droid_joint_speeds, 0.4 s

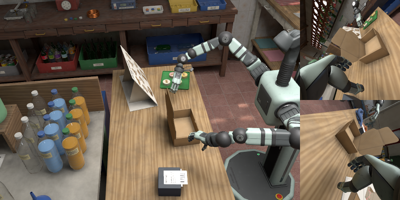R joints 138 31 2 80 -21 -41 -89, 592 -293 918, 29 -7 -95, 26 97 0, 50, tips 12 8 104, 18 71 105, 3 71 105, -11 72 103. L joints 145 52 33 93 18 -35 -83, 562 246 993, 20 -15 -97, -55 80 -24, 61, tips 12 -2 105, 18 -76 105, 3 -76 105, -11 -76 102. Torso joints 619. Base. Camera 831 1120 2069, -4 -75 -65, -99 9 -5

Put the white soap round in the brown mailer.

[-0.14, 0.31, -0.14, -0.46, -0.07, -0.12, -0.06, 0.26, -0.001, -0.010, 0.000, 0.000, 0.011, 0.000, 0.000, 0.008, 0.000, 0.000, 0.008, -0.001, 0.00, 0.00, 0.00, 0.00, 0.00, 0.00, 0.00, 0.24, 0.000, 0.000, 0.000, 0.000, 0.000, 0.000, 0.000, 0.000, 0.000, 0.000, 0.000, 0.000, 0.000, 0.000, 0.000, 0.000]
